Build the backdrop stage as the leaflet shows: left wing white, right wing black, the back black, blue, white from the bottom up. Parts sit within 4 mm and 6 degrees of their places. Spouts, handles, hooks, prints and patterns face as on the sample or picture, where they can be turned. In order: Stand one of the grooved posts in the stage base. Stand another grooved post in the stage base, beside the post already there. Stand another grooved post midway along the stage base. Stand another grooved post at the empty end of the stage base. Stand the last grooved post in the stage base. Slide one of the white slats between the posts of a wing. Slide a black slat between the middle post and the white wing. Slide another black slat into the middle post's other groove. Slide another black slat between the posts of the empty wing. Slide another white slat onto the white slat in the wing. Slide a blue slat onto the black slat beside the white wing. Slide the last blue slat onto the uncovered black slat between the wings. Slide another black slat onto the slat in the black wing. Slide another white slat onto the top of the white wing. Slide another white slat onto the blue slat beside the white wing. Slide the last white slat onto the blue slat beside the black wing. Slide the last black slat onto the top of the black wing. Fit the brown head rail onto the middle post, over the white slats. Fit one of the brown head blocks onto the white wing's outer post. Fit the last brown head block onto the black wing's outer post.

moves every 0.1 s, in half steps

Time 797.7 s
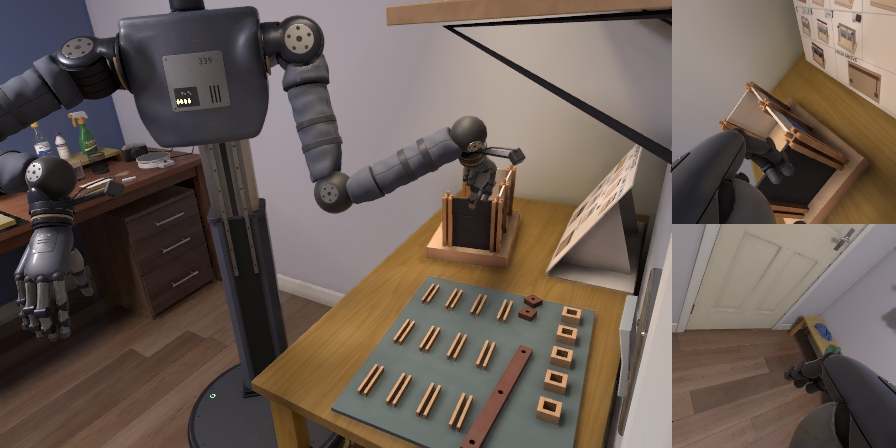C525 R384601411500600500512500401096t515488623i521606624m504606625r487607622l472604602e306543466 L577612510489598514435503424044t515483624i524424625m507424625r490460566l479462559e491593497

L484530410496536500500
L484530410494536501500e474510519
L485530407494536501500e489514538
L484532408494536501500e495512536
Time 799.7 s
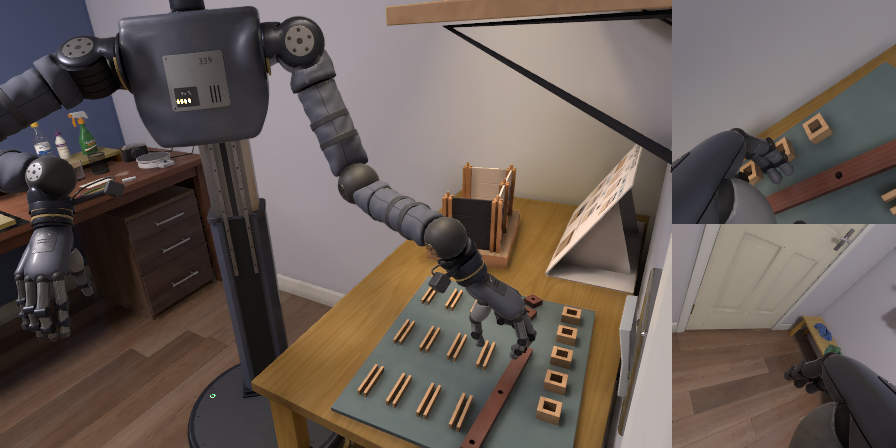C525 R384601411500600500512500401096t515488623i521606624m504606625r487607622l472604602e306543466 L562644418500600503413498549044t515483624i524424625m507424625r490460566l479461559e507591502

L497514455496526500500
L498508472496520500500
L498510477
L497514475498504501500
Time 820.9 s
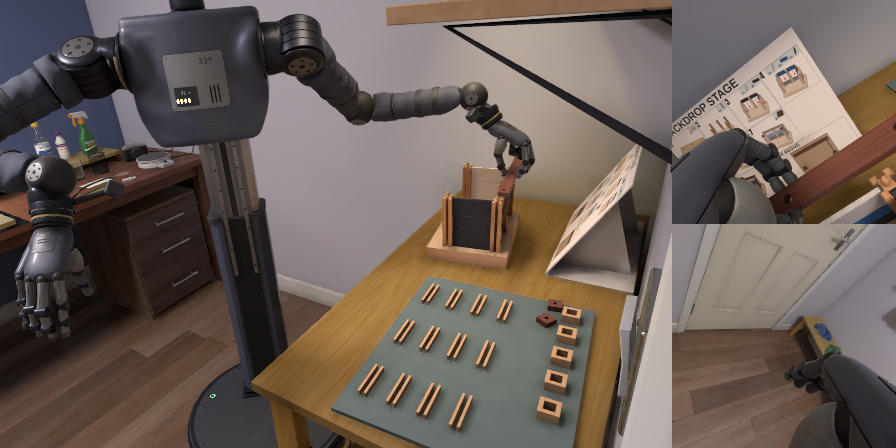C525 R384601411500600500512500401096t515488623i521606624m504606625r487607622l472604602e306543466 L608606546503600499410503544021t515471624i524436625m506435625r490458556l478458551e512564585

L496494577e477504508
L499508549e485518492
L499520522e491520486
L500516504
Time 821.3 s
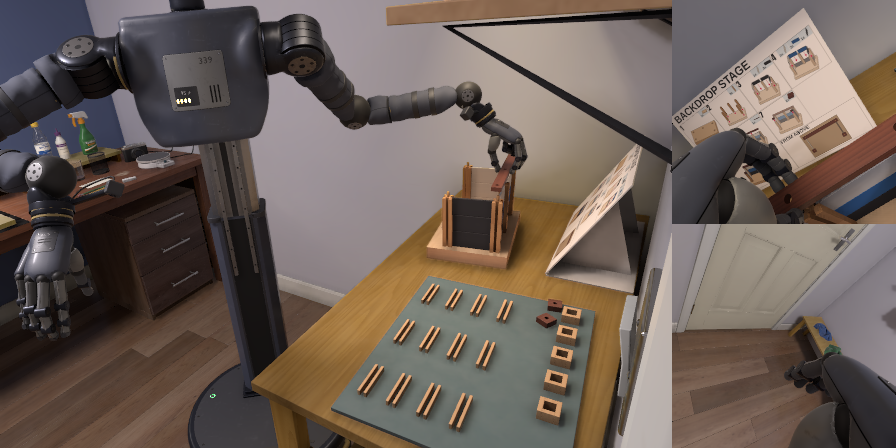C525 R384601411500600500512500401096t515488623i521606624m504606625r487607622l472604602e306543466 L608608556503600499410503544021t515471624i524436625m506435625r490458556l478458551e509567585

hold
hold
hold
hold
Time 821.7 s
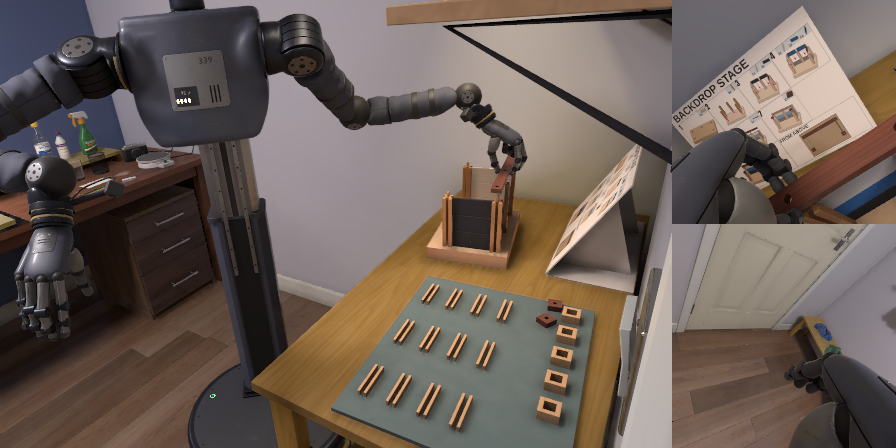C525 R384601411500600500512500401096t515488623i521606624m504606625r487607622l472604602e306543466 L608608556503600499410503544021t515471624i524436625m506435625r490458556l478458551e509567585

L500504496504498498500
L501508493507496497500
L501510493
L499512498
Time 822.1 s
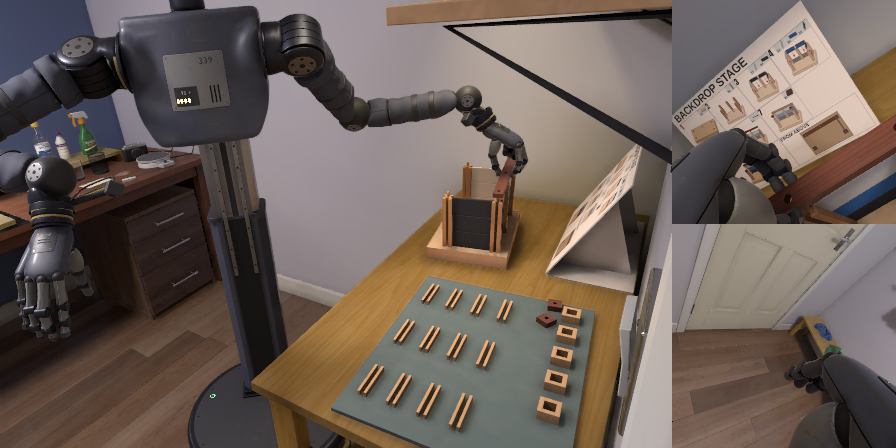C525 R384601411500600500512500401096t515488623i521606624m504606625r487607622l472604602e306543466 L608610554504600502410503542021t515471624i524436625m506435625r490458556l478458551e508568584

hold
L498504505
L499504503
L499506503
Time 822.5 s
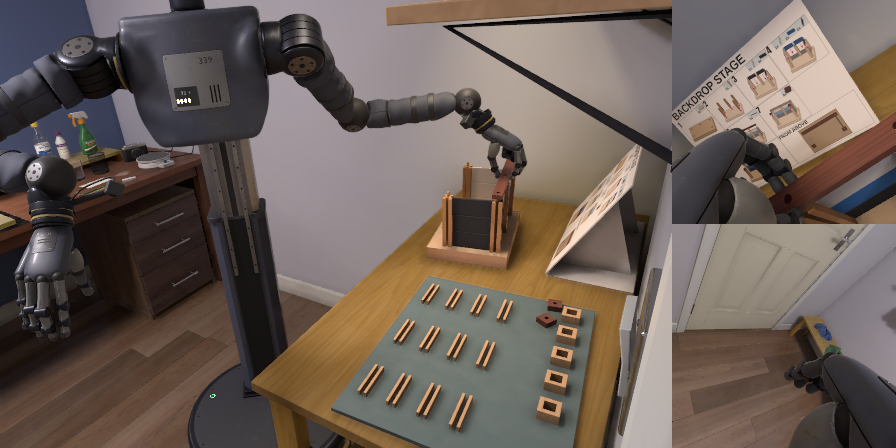C525 R384601411500600500512500401096t515488623i521606624m504606625r487607622l472604602e306543466 L608612555504600502410503543021t515471624i524436625m506435625r490458556l478458551e508569584

L502506499
hold
L503502501496500502500
L503502501493500503500
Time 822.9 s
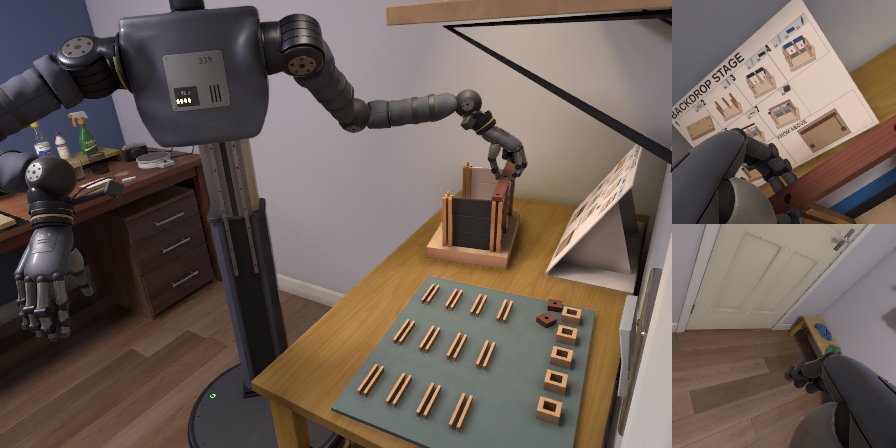C525 R384601411500600500512500401096t515488623i521606624m504606625r487607622l472604602e306543466 L608613555503600501409503542021t515471624i524436625m506435625r490458556l478458551e508569583

hold
hold
L500500500t501491498i499505499m500504499r500499500
L500496500t500497500i500502500m500501500
L500492500t500501500i500499500m500499500r500501500
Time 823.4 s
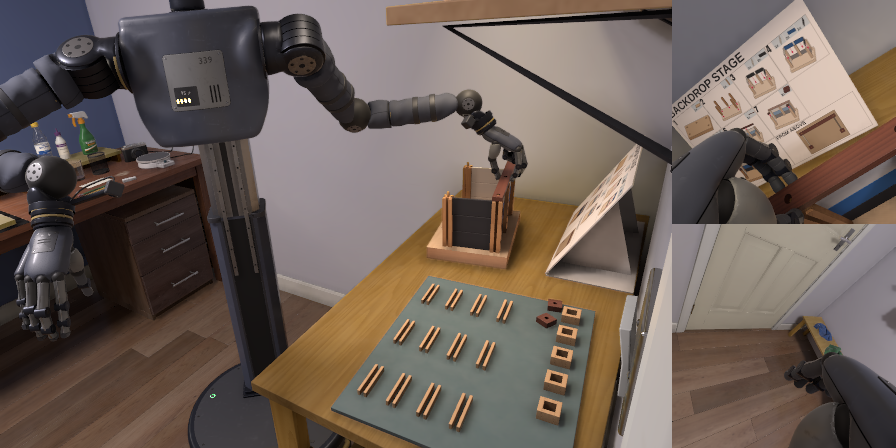C525 R384601411500600500512500401096t515488623i521606624m504606625r487607622l472604602e306543466 L608613555503600499409503542021t515472624i524436626m506435625r490457556l478458551e509569583

L500486500t500502500i500498500m500498500r500501500
L498482501502500504500t500503500i500496500m500497500
L496480502503502505500i500496500m500497500r500500501l500500501
L498486501502502504500m500497500r500500503l501502503
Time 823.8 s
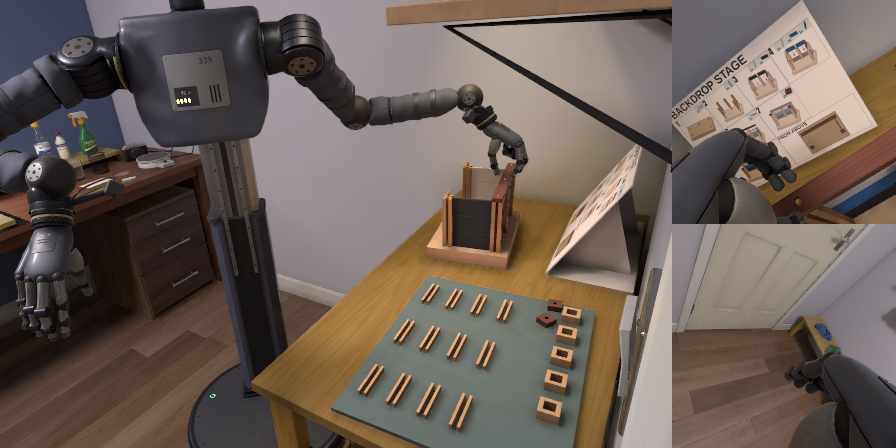C525 R384601411500600500512500401096t515488623i521606624m504606625r487607622l472604602e306543466 L608609555501600500410500543028t514475624i524432626m506432625r490458556l478458551e510567584

Li500498500r500501504l501502505
Lt501501500r500501507l500501503
Ll500500502
Lt500495500i500505500m500504500r500501505l500501504
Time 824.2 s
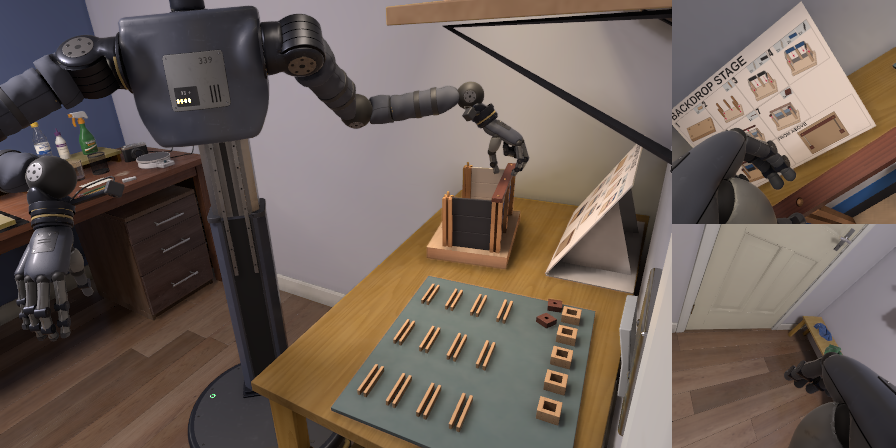C525 R384601411500600500512500401096t515488623i521606624m504606625r487607622l472604602e306543466 L608608555500600500410500543031t515476624i524430626m506430625r491459563l478460556e510566585

Lt500488500i500513500m500512500
Lt500488500
Lt501495499i499503499m500502499
Lt501487496i499507498m499506498r499499498l501499499
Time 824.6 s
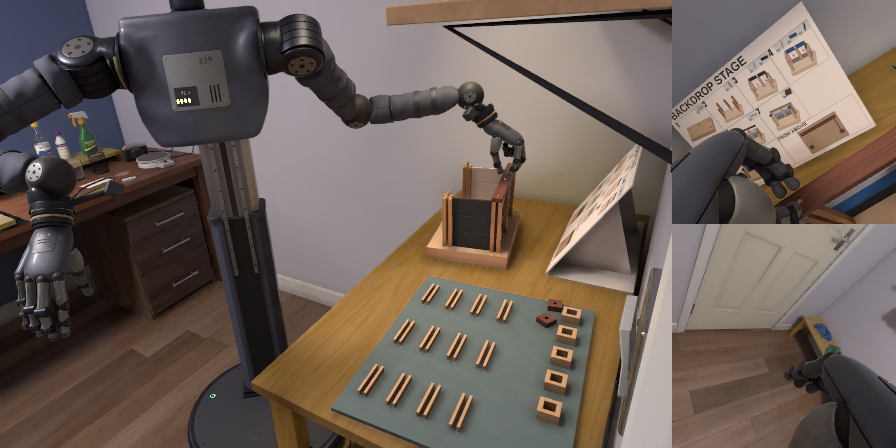C525 R384601411500600500512500401096t515488623i521606624m504606625r487607622l472604602e306543466 L608608555500600500410500543008t515465624i524442625m506441625r491460566l478461559e510566585

Lt500498499i500503499m500502499r499500500l501500500
Lt501490497i499508498m500507498r500500498l500500499
Lt502485494i498509497m500508497r500500497l500500497
Lt502482492i498509496m499509496l501500497
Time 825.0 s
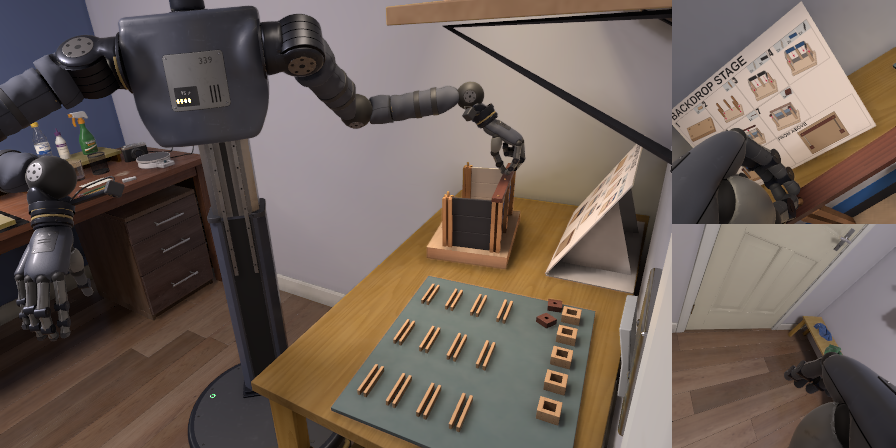C525 R384601411500600500512500401096t515488623i521606624m504606625r487607622l472604602e306543466 L608608555500600500410500543000t516456621i523447624m506447623r490460564l479461558e510566585

Lt499507503i501496502m500497503r500500502l500500502
Lr500500502l500500503
Lr500500502
Lt500504501r500500501
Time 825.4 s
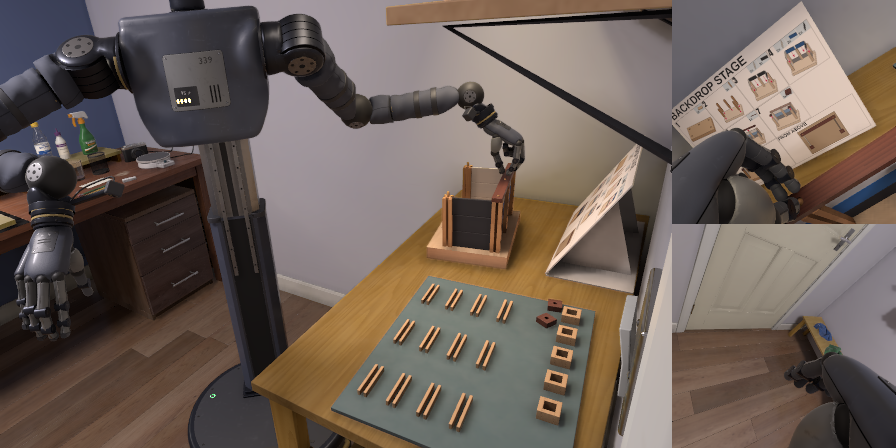C525 R384601411500600500512500401096t515488623i521606624m504606625r487607622l472604602e306543466 L608608555500600500410500543003t515462624i524444626m506444625r490460565l478461559e510566585

Lm500499500
L500502500r500500501
L499508503
L499516503
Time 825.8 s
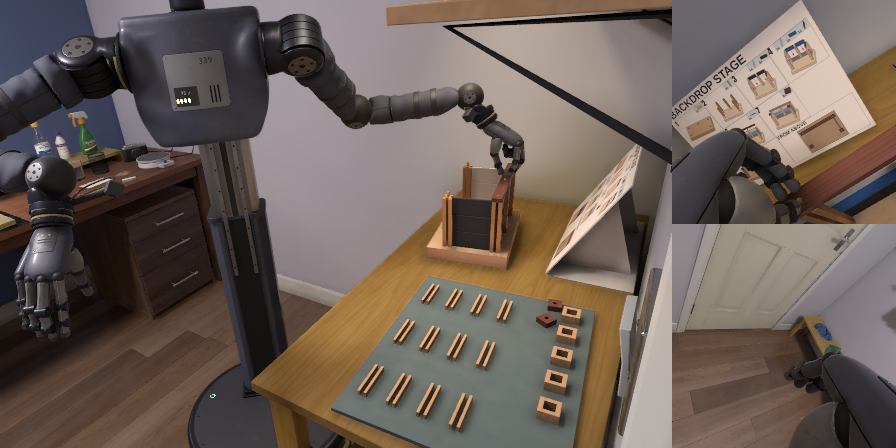C525 R384601411500600500512500401096t515488623i521606624m504606625r487607622l472604602e306543466 L608610556500600500410500543005t515463624i524443626m506443625r490460566l478461559e510567585

L500522500
L500524500
L500524500
L498528501i500498500
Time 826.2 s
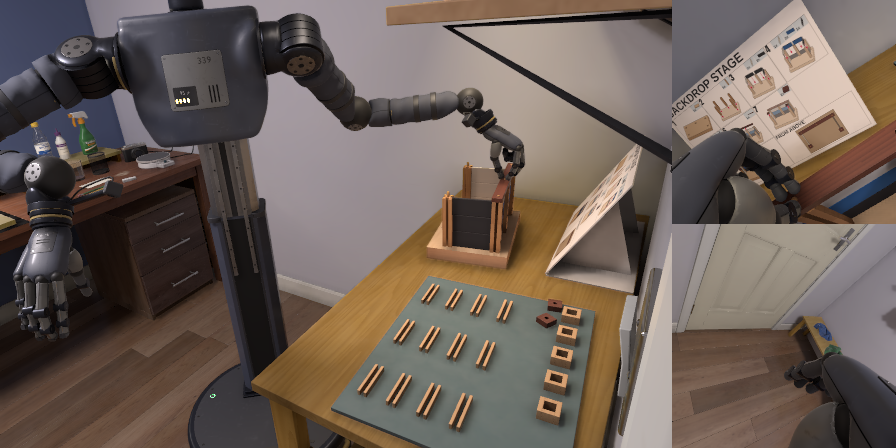C525 R384601411500600500512500401096t515488623i521606624m504606625r487607622l472604602e306543466 L608612555502600500410501543004t515464624i523445625m506444625r490460566l478461559e510568583

L497530504
L499528503500500504500
L499518503i501497501
L499506503
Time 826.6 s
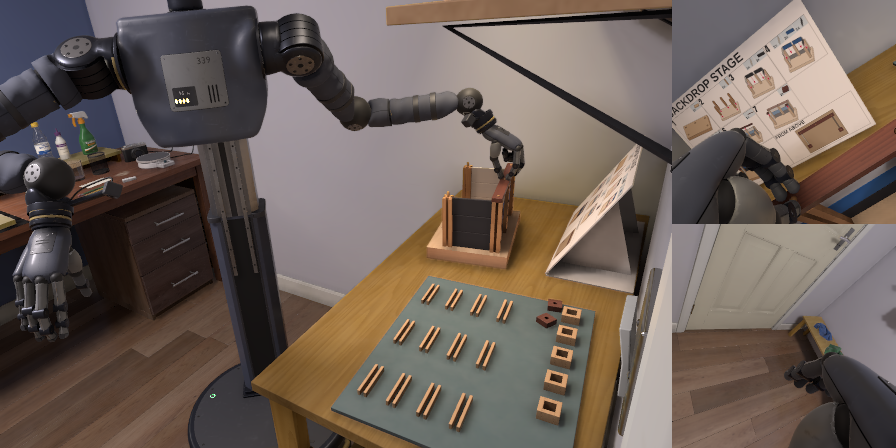C525 R384601411500600500512500401096t515488623i521606624m504606625r487607622l472604602e306543466 L608612555501600500410501543004t515463624i523444625m506443625r490460566l478461559e510568583

L499490503
L499474503m501499501
L500464500
L497466499i500501500
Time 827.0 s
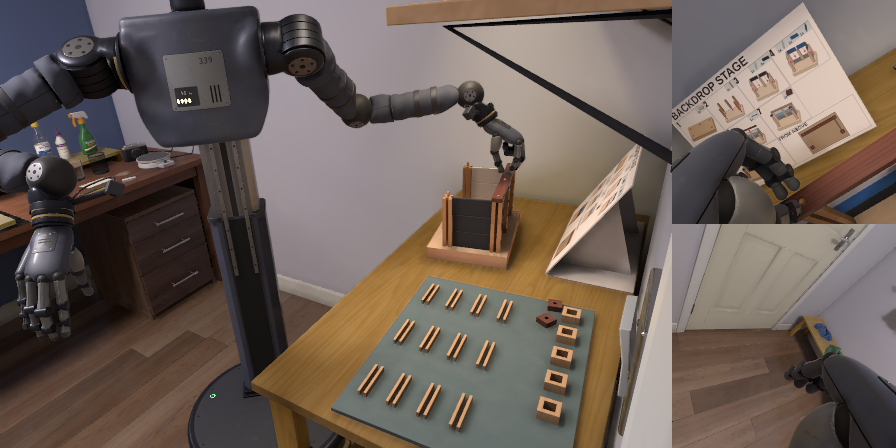C525 R384601411500600500512500401096t515488623i521606624m504606625r487607622l472604602e306543466 L608607555500600500410500543006t515463624i524442626m507442626r490460566l478461559e510566585

L499480498m499500500
L500494500
hold
hold
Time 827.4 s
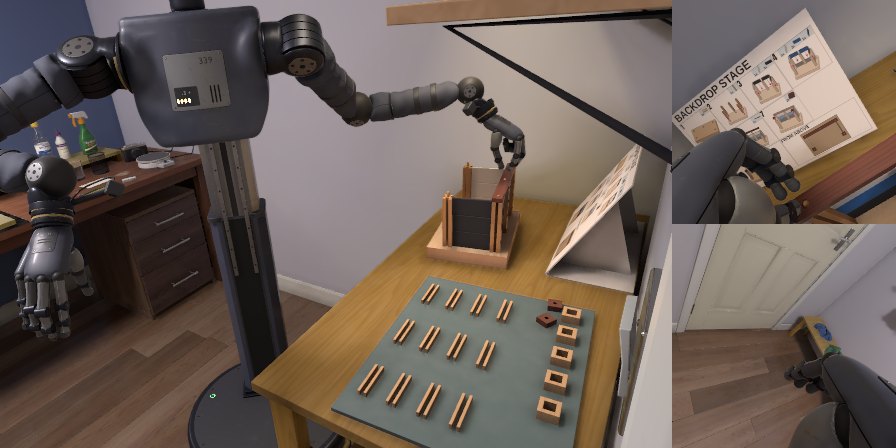C525 R384601411500600500512500401096t515488623i521606624m504606625r487607622l472604602e306543466 L608605555500600500410500543006t515463624i524443626m506442626r490460566l478461559e510565586

L503492488t500504500i500496500m500496499
L505486469t500513500i500487500m500488499
L510496440500498500500t500517500i500484500m500484500
L516512417i500487500
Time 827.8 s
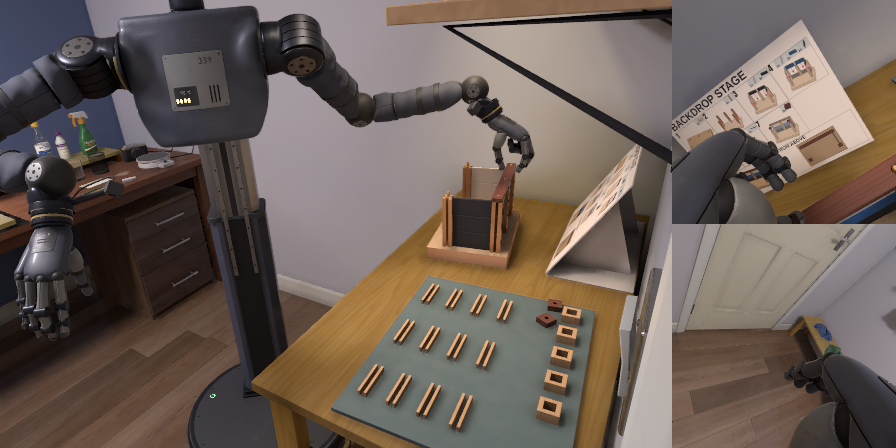C525 R384601411500600500512500401096t515488623i521606624m504606625r487607622l472604602e306543466 L609604546500600500409500542032t515477624i524430626m506429625r490460566l478461559e513566584

L519524403500496500500
L517532399
L512536399500496500500
L509538401500496500500
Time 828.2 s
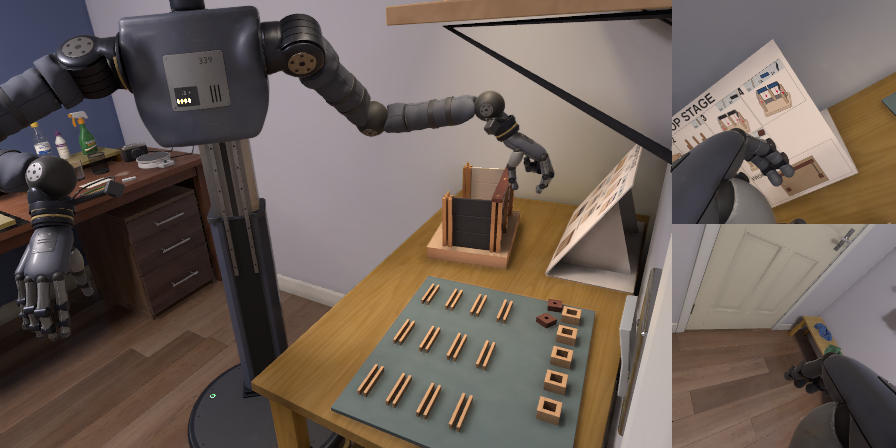C525 R384601411500600500512500401096t515488623i521606624m504606625r487607622l472604602e306543466 L613611524499600500408499540040t515481624i524426626m506426626r490460566l478461559e520570574

L507542402500496500500
L505546403
L502550404499496498500
L499554408
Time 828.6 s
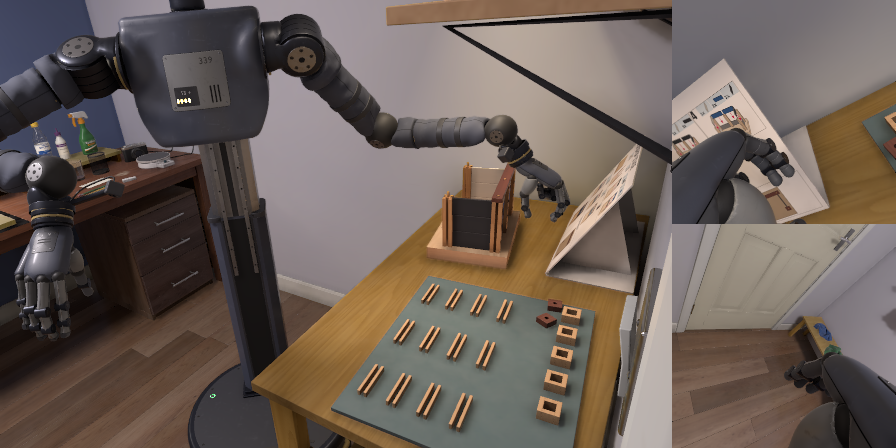C525 R384601411500600500512500401096t515488623i521606624m504606625r487607622l472604602e306543466 L613622503500600500407500537040t515481624i524425626m506426626r490460566l478461559e525576561

L495558410500496500500
L492560413500496500500
L491562414500496500500
L489564415499496498500
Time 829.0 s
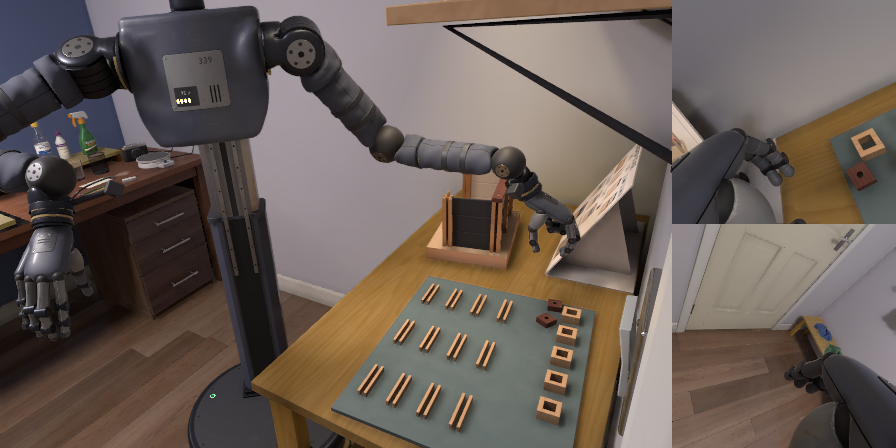C525 R384601411500600500512500401096t515488623i521606624m504606625r487607622l472604602e306543466 L612635484499600500406499535040t515481624i524425626m506426626r490460566l478461559e527581546

L490562418499496498500
L489558425
L493548448500498500500
L495536471
